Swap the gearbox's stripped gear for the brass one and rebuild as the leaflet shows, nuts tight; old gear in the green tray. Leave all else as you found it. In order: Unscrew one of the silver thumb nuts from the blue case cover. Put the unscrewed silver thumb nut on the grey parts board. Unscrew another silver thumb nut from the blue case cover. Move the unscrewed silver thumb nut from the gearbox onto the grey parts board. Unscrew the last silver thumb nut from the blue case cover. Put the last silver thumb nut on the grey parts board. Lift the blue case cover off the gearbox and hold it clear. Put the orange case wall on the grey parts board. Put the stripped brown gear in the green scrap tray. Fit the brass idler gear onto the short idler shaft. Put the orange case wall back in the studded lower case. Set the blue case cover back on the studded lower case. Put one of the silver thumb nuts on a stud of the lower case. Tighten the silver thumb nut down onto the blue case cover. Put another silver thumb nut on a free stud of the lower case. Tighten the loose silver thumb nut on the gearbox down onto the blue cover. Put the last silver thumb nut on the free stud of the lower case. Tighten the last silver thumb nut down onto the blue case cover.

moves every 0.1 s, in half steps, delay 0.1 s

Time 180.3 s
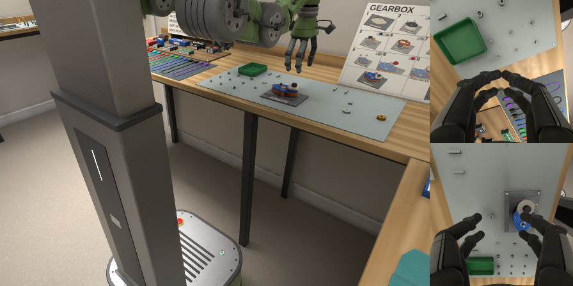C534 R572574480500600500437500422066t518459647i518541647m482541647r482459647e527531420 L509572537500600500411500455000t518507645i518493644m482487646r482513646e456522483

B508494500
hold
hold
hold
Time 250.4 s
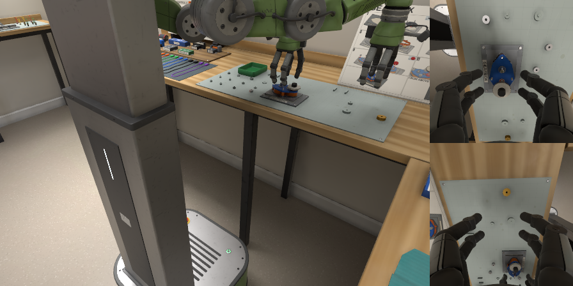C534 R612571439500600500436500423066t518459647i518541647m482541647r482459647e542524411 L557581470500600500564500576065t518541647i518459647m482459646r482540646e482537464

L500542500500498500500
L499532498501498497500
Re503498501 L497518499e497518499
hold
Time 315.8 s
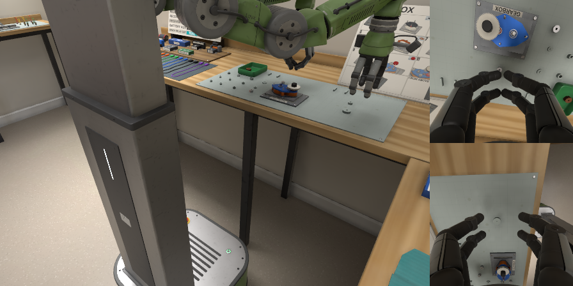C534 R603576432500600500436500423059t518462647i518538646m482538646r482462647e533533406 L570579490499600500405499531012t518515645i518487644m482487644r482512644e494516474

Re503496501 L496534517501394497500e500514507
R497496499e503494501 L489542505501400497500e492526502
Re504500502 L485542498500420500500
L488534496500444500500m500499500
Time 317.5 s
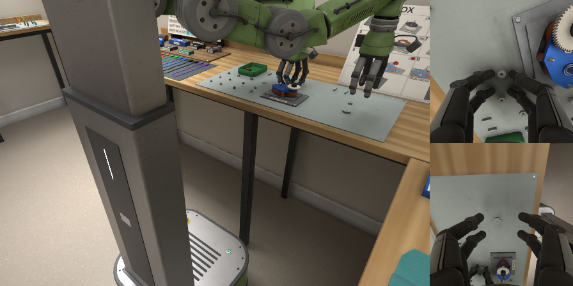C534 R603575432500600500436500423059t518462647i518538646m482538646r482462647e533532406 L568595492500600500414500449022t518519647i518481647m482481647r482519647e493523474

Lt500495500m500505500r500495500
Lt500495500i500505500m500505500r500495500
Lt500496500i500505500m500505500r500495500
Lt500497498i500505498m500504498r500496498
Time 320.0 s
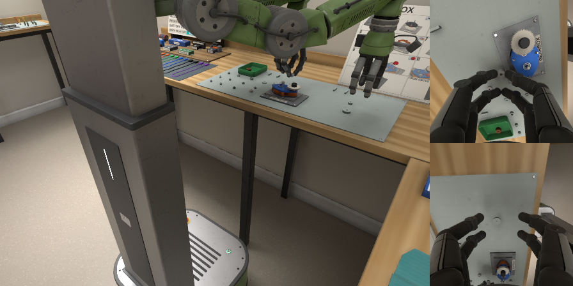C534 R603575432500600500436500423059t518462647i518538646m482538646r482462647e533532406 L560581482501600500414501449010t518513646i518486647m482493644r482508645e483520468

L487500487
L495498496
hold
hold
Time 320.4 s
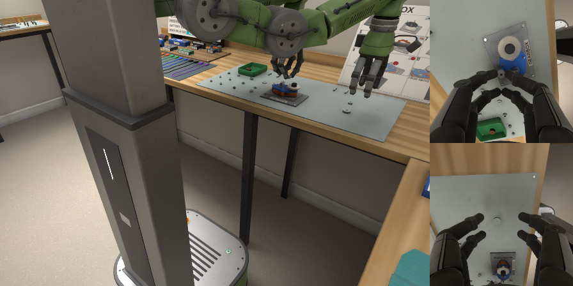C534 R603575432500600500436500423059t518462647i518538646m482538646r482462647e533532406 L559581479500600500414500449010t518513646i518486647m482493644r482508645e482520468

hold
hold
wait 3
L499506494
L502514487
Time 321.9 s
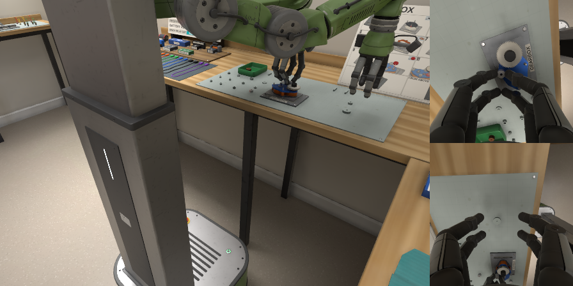C534 R603575432500600500436500423059t518462647i518538646m482538646r482462647e533532406 L559586477500600500414500449010t518513646i518486647m482493644r482508645e483522467

L501502502500530500500
L505500504500558500500
L507500503500570500500
L508500502500572500500
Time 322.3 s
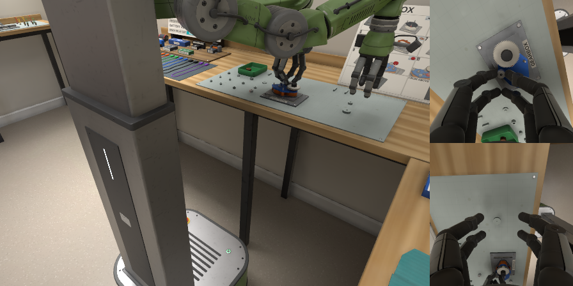C534 R603575432500600500436500423059t518462647i518538646m482538646r482462647e533532406 L561586478500600500403500476010t518513646i518486647m482493644r482508645e484523467

L507500500499572498500
L506500499500566500500
L503500498502542499500
hold
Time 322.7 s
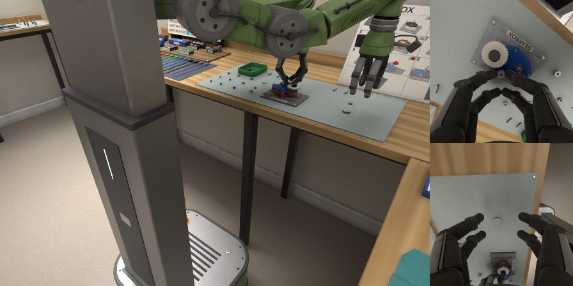C534 R603575432500600500436500423059t518462646i518538646m482538646r482462647e533532406 L563586478500600500403500525010t518513646i518486647m482493644r482508645e486524467

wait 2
Lt500497499i500505498
Lt500499500i500502500
Lt500501500i500499500m500499500r500501500
Lt500501500i500499500m500498500r500502500
Lt500502500i500498500m500497500r500503500
Lt500503500i500497500m500497500r500503500
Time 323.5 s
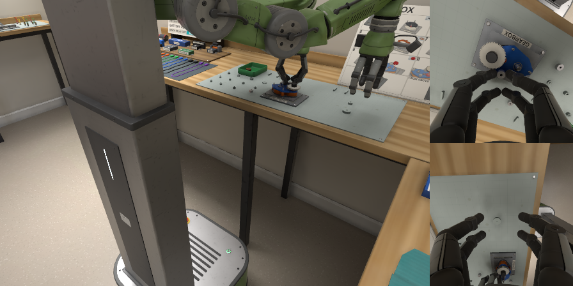C534 R603575432500600500436500423059t518462647i518538646m482538646r482462647e533532406 L563586478500600500404500527013t518514647i518484647m482491644r482509645e486524467

Lt500505500i500495500m500494501r500507501
Li500497500m500493502r500507501
Li500499500m500493502r500506501
Lr500504501
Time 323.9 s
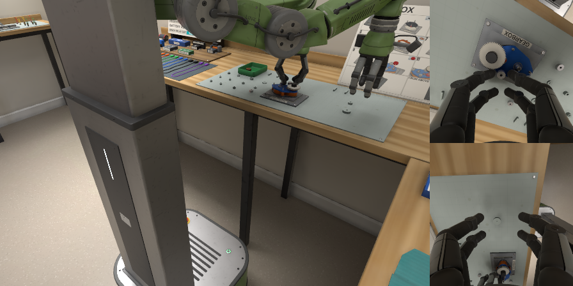C534 R603575432500600500436500423059t518462647i518538646m482538646r482462647e533532406 L563586478500600500404500527022t518519647i518481647m482485646r482516646e486524467

L498496501
L498492501
L497486499m500499500
L497482499m500499500
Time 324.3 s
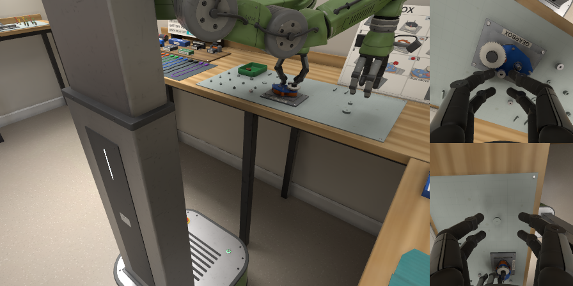C534 R603575432500600500436500423059t518462647i518538646m482538646r482462647e533532406 L563585478500600500404500527022t518519647i518481647m482482646r482518647e486524467

L497482499500494500500t500497500i500503500m500503500r500497500
L493488500500460500500t500494500i500506500m500505500r500495500
L486494499498422501500r500495500
L483496499500404500500t500494500i500506500m500505500r500495500
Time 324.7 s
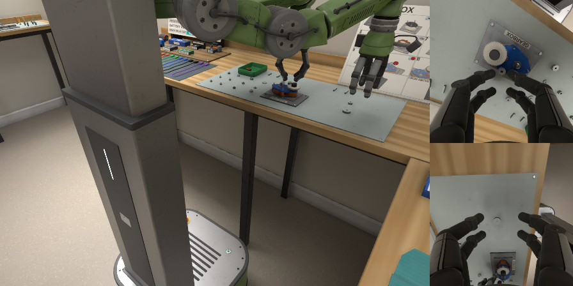C534 R603575432500600500436500423059t518462647i518538646m482538646r482462647e533532406 L563583478500600500401500515017t518516647i518483647m482484647r482516647e486522467

L482496497500400500500t500495500i500506500m500505500r500495500
L484496493500402500500t500495500i500506500m500505500r500495500
L486496492500402500500t500495500i500506500m500505500r500495500
L486496490500400500500t500495500i500506500m500505500r500495500
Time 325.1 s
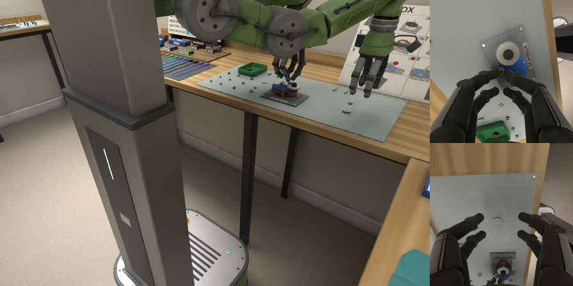C534 R603575432500600500436500423059t518462647i518538646m482538646r482462647e533532406 L559582477500600500421500439002t518509647i518491647m482490647r482510647e482518467

L488500488500408500500t500496500m500505500r500495500
L492514491499442498500t500496498i500506497m500505498r500495498
L496528498500486500500t500495497i500508496m500506497r500493497
L500522504500546500500t500495498
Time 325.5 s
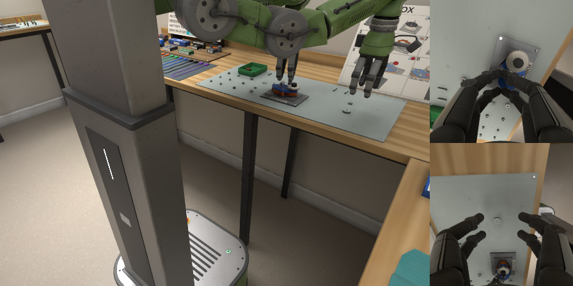C534 R603575432500600500436500423059t518462647i518538646m482538646r482462647e533532406 L558583475500600500463500407000t518506647i518494647m482494647r482506647e481517466

L502520511501596502500t500493498i500509497m500508497r500492497
L506518513501618502500t500492497i500511496m500509496r500491496
L510518513502622503500
L512518509502622503500r500491496
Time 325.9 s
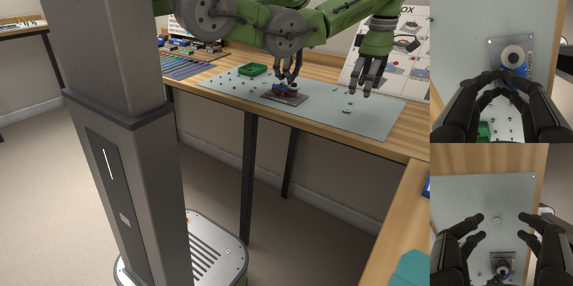C534 R603575432500600500436500423059t518462647i518538646m482538646r482462647e533532406 L560584477502600500413501450000t519506647i518494646m482494646r482506647e483519467

L515518505502622503500
L514518501501622502500
L514518496503622501500
L514518492503622501500
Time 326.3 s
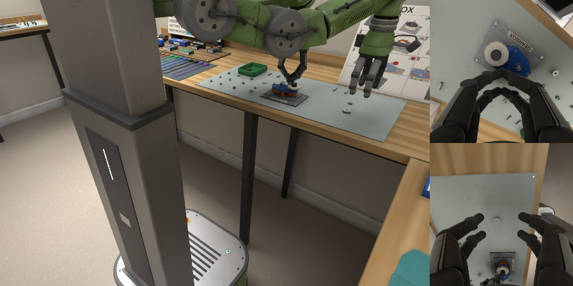C534 R603575432500600500436500423059t518462647i518538646m482538646r482462647e533532406 L564584478501600499407501536000t519506647i518495646m482494646r482506647e487521468

L510516489503614501500
L504502491503574501500
L499488498502522499500
L493486504502458499500
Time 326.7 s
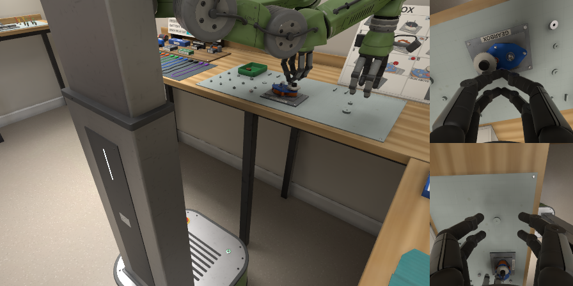C534 R603575432500600500436500423059t518462647i518538646m482538646r482462647e533532406 L566583476499600500446500584000t519506647i518495646m482494646r482506647e489522467

L486488508502408499500t500492497i500512495m500510496r500490496
L480494510502384499500r500489496
L478498506499380498500m500511495r500489495
L479498504499380498500
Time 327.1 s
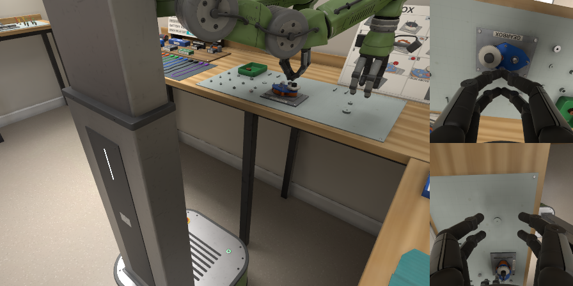C534 R603575432500600500436500423059t518462646i518538646m482538646r482462647e533532406 L563582478500600500406500533000t518506647i518494647m482494647r482505647e486519467

L479498501500380500500m500511495
L481500495500380500500
L483500492500380500500t500495498i500507497m500506498r500495498
L485498488500380500500t500496498i500506497m500505498r500496498
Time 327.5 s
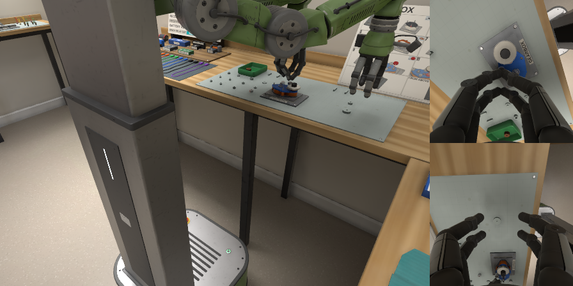C534 R603575432500600500436500423059t518462647i518538646m482538646r482462647e533532406 L560582477500600500415500448000t518506647i518494647m482494647r482505647e482515467

L486502485500388500500
L489516490500430500500
L496528498500482500500t500496498
L501522506500544500500m500505498
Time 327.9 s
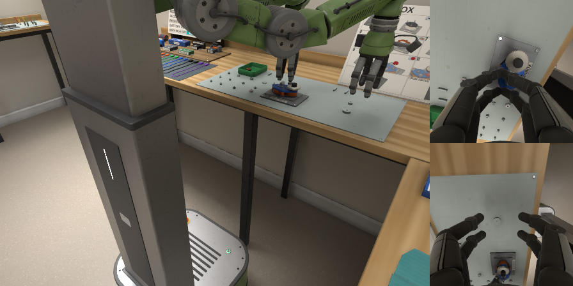C534 R603575432500600500436500423059t518462647i518538646m482538646r482462647e533532406 L558584475500600500463501407000t518506647i518494646m482494647r482506647e481514466

L502518511498594501500t500494497i500507497m500507496r500493496
L507518512499618503500t500491496i500511496m500510495r500490495
L512516512502622503500
L511516507502624503500
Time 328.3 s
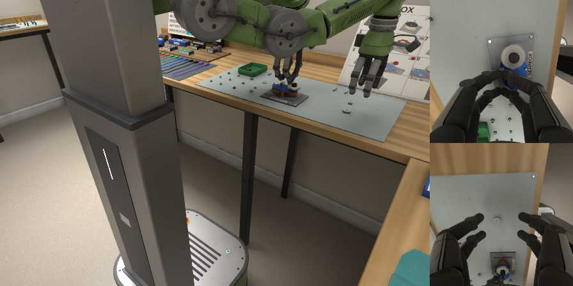C534 R603575432500600500436500423059t518462647i518538646m482538646r482462647e533532406 L559584477501600500420501440000t519507647i518495645m482494646r482506646e483516467

L514516503501624502500m500510496
L513516499501622502500i500511496r500489495
L514516496503622501500t500490496
L511516491503622501500
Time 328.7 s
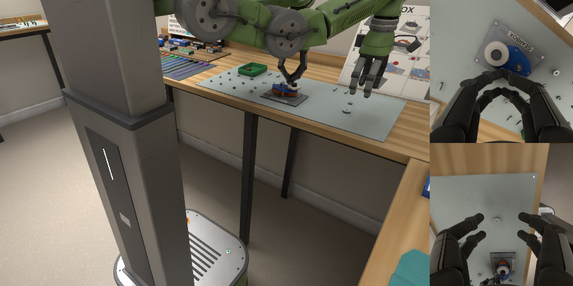C534 R603575432500600500436500423059t518462647i518538646m482538646r482462647e533532406 L564584478501600499407501536000t519507647i518496645m482494646r482506646e488519468

L507514489503614501500
L502500492503574501500
L496486498502520499500
L491484505502458499500
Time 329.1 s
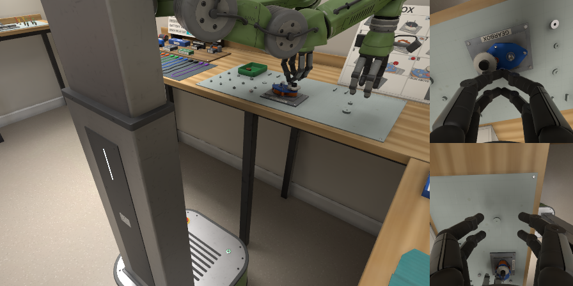C534 R603575432500600500436500423059t518462647i518538646m482538646r482462647e533532406 L566584476499600500447500585000t519506647i518495646m482494646r482506646e489520467

L487488510502408499500t500492497r500490496
L482496509500386500500
L480498505499382498500
L479498504500380500500t500491496r500489495
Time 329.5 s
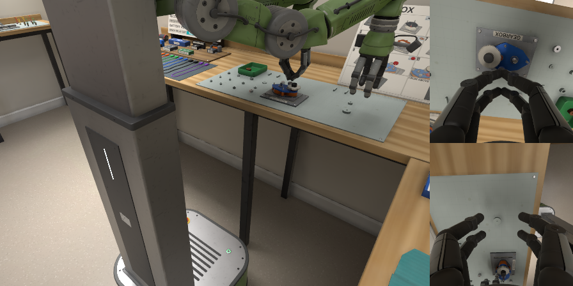C534 R603575432500600500436500423059t518462647i518538646m482538646r482462647e533532406 L564582477500600500410500544000t519506647i518495647m482494646r482506646e487518467

L479500501500380500500
L481500495500380500500
L482500490500378500500t500494498i500508497m500506498r500494498
L483498487500380500500t500496498i500506498m500505498r500495498
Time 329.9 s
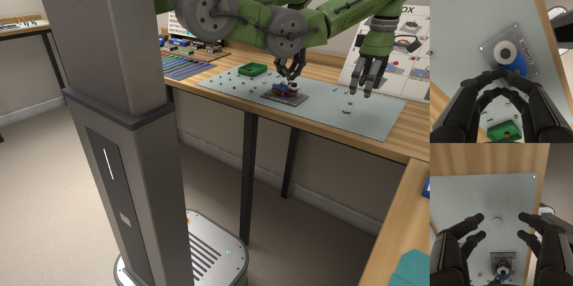C534 R603575432500600500436500423059t518462647i518538646m482538646r482462647e533532406 L560582477500600500409500458000t519506647i518494647m482494646r482506646e483514467

L485500488500388500500m500505498
L490516492500430500500
L496528498500482500500t500496498r500495498
L500522504500546500500m500505498
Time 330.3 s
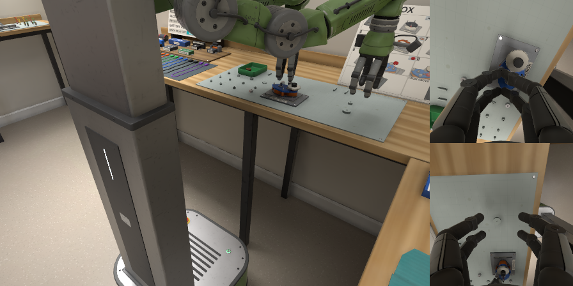C534 R603575432500600500436500423059t518462647i518538646m482538646r482462647e533532406 L558583475500600500462500407000t519506647i518494647m482494647r482506647e481514466

L502520511500594500500t500493497i500509496m500508496r500492496
L507518512499616503500
L511518510500624504500t500492496i500510496m500509495r500491495
L513518506502624503500t500491496i500511496m500510495r500490495
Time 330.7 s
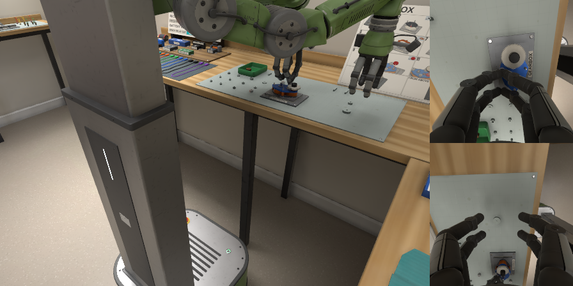C534 R603575432500600500436500423059t518462647i518538646m482538646r482462647e533532406 L560584478501600500414501450000t519507647i518495646m482494646r482506646e483517467

L514516503501622502500
L513516499501622502500r500489496
L513516494503622501500
L510516489503622501500
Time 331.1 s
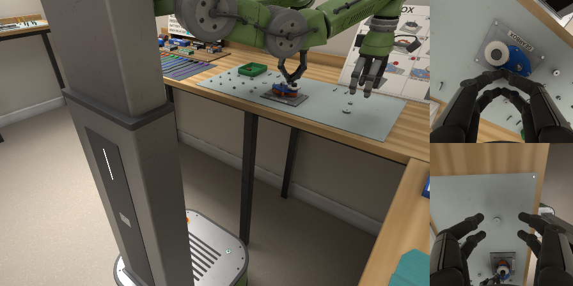C534 R603575432500600500436500423059t518462647i518538646m482538646r482462647e533532406 L564584478501600499407501536000t519507647i518496645m482494646r482506646e488519468

L507514489503614501500t499490496i500511496
L502500492503574501500
L498486497
L505484504m500511496
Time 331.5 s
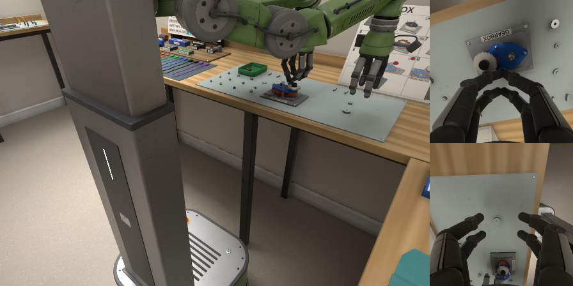C534 R603575432500600500436500423059t518462647i518538646m482538646r482462647e533532406 L566584476499600500447500585000t518506647i518495646m482494646r482505647e489520467

L510488508
L506496506
hold
L497498499
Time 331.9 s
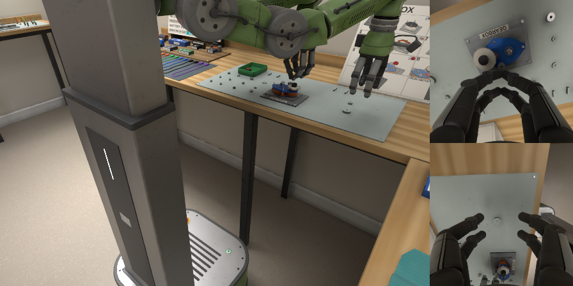C534 R603575432500600500436500423059t518462647i518538646m482538646r482462647e533532406 L568582477500600500448500585000t518506647i518495647m482494647r482505647e491519467

hold
L496500500500494500500
L488500503500452500500t500495499i500506498m500505498r500495498e494506501
L481500507499406498500t500495499e485508502
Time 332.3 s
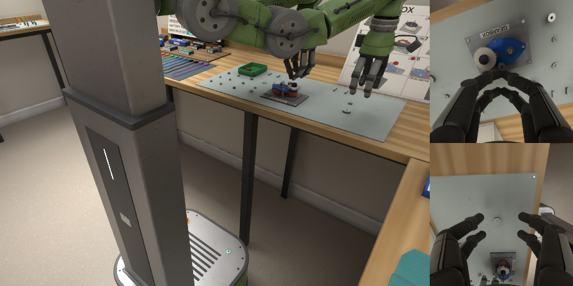C534 R603575432500600500436500423059t518462647i518538646m482538646r482462647e533532406 L567582477500600500436500577000t518506647i518495647m482494647r482506647e490519467

Re503502501 L475498506499384498500t500496498i500506498e480500503
L473498502500380500500i500505498m500504498r500496498e481506500
L474500500500380500500
L475500497500380500500i500506497m500505497r500495497e482502497
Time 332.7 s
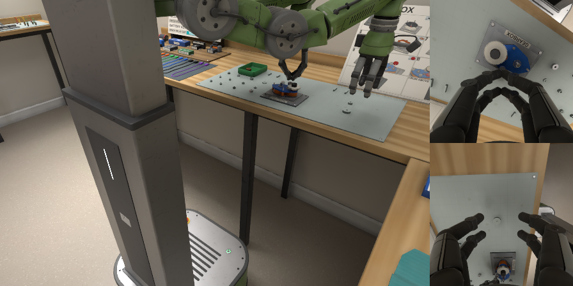C534 R603575432500600500436500423059t518462647i518538646m482538646r482462647e533533406 L562582478500600500400500501000t518507647i518494647m482494647r482506647e485521467

L478498495500380500500e485500498
Re501502502 L480500491500380500500i500505498e486498497
L485498488500380500500i500505498m500504498r500496498e488502496
L487502487500388500500t500496498
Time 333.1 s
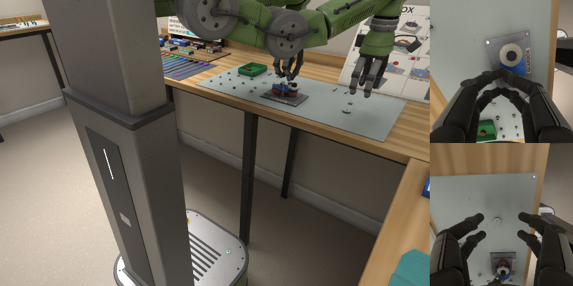C534 R603575432500600500436500423059t518462647i518538646m482538646r482462647e533533406 L559582476500600500436500423000t518507647i518494647m482494646r482506646e482521466

L492516491500430500500i500505498
L495528496499482498500
L499522506500544500500i500504498
L502518511499594503500t500494497i500506498m500507497r500493497
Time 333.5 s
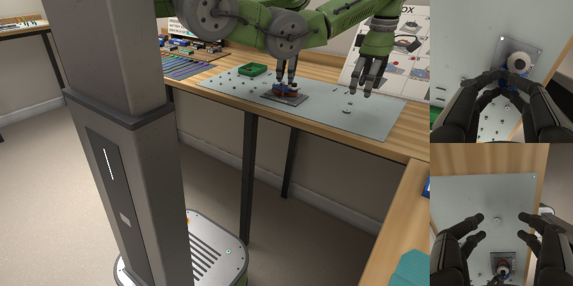C534 R603575432500600500436500423059t518462647i518538646m482538646r482462647e533533406 L558584476501600500458501409000t518507647i518495646m482494646r482506646e481521466

L507518512499618503500t500491496i500510496m500510495r500490495
L509516511501624502500m500510496
L511516507502624503500r500490496
L514516503502622503500i500511497m500510496
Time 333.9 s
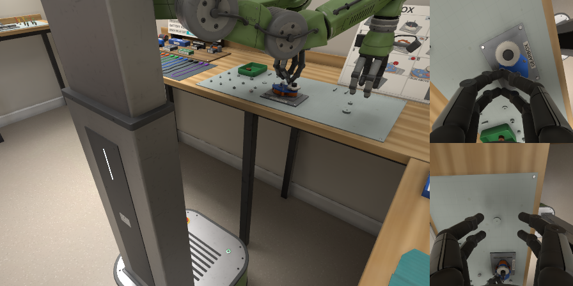C534 R603575432500600500436500423059t518462647i518538646m482538646r482462647e533533406 L561584478501600500402501481000t519507647i518495645m482494646r482506646e484524467

Re500498500 L513516499502622503500e521522499
L511516495503622501500t500490497
L509516492503622501500i500511496r500489495
L507514489503614501500m500511496
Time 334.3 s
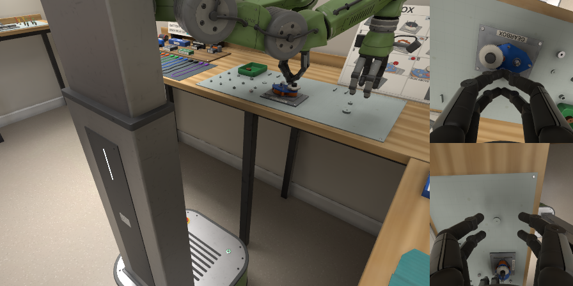C534 R603575432500600500436500423059t518462646i518538646m482538646r482462647e533533406 L565584477501600499417501556000t519508647i518496646m482494646r482506646e488526468

L502500492503572501500
L496486498501520502500
L491484505500458500500
L487490510501408497500t500491496
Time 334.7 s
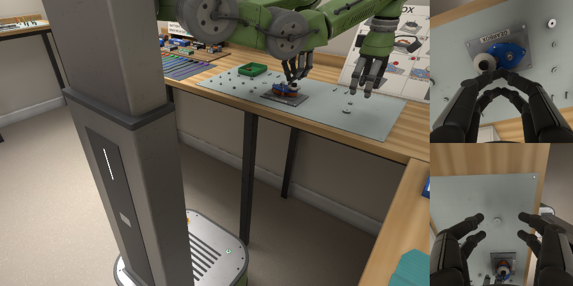C534 R604575432500600500436500423059t518462647i518538646m482538646r482462647e533533406 L566582476499600500436500577000t519506647i518495647m482494647r482506646e489526467

L480496510502386499500
L478498506500382500500
L480498503500380500500e486490499
L481500500500380500500e486496499
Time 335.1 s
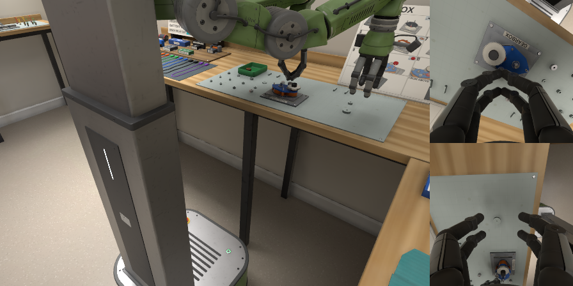C534 R603575432500600500436500423059t518462647i518538646m482538646r482462647e533533406 L562582478500600500400500501000t519506647i518495647m482494647r482506646e485523467

L481500495500380500500
L481500493500380500500t500494497i500508497m500506497r500493497
L484498489500380500500t500495498i500506498m500505498r500495498
L486500485500388500500t500496498e490496495
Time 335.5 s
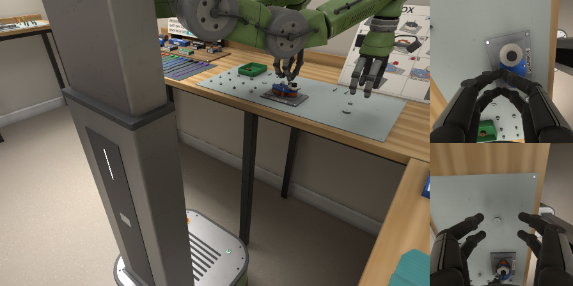C534 R603575432500600500436500423059t518462647i518538646m482538646r482462647e533532406 L559582476500600500436500423000t519506647i518494647m482494647r482506646e482520466

L491516489500430500500i500506498m500505498r500495498e493514497
L496528498500482500500r500495498
L501522506500544500500i500505497
L502518511500594500500t500493497i500506498m500507497r500493497
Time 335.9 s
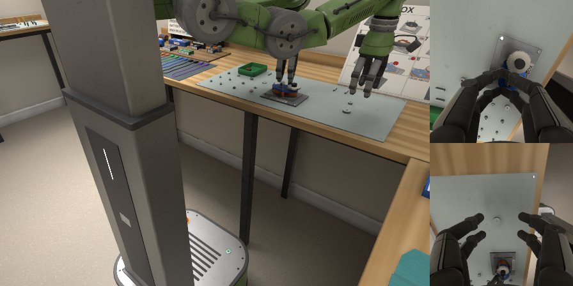C534 R603575432500600500436500423059t518462647i518538646m482538646r482462647e533533406 L558584476501600500451501413000t519507647i518496646m482494647r482506647e481523466

L507518512501618502500t500491496i500510496m500510495r500490495
L512518512502622503500r500489495
L513516506502622503500i500511496
L514516503502622503500
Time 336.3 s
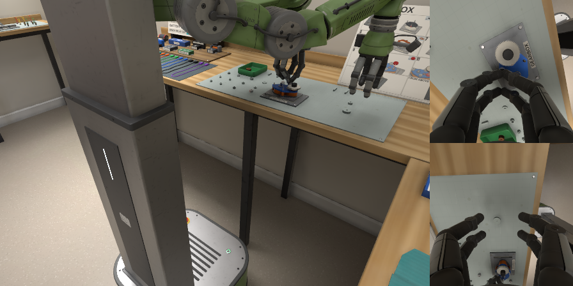C534 R603575432500600500436500423059t518462647i518538646m482538646r482462647e533533406 L561584478501600500402501481000t519507647i518495646m482494646r482506646e484525467

L513516499502624503500t500490496i500511496m500510495
L513516494501622502500
L511516491503622501500
L509514488503614501500
